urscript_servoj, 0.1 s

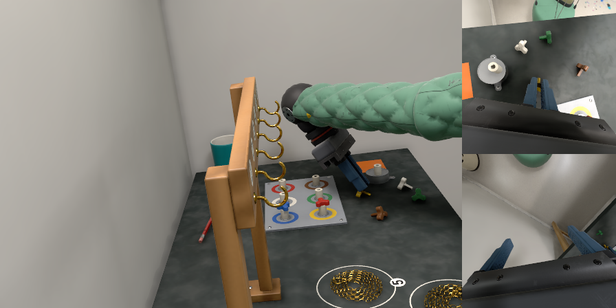R joints 127 20 -143 120 -71 44 -104, 637 -75 266, 0 0 -100, 0 100 0, 110. L joints 58 16 -43 37 61 -112 34, 928 263 31, -51 -20 -84, -36 93 0, 9. Torso joints 800. Camera 273 1122 499, 74 -59 -32, -66 -74 -15
servoj([2.2143, 0.3523, -2.4874, 2.1026, -1.2470, 0.7594, -1.8177]) # right
rq_move(0) # right
servoj([1.0135, 0.2755, -0.7554, 0.6383, 1.0710, -1.9502, 0.5903]) # left
rq_move(233) # left
set_torso([0.800])

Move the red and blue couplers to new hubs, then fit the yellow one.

servoj([1.0125, 0.2765, -0.7550, 0.6402, 1.0713, -1.9503, 0.5908]) # left
rq_move(255) # left
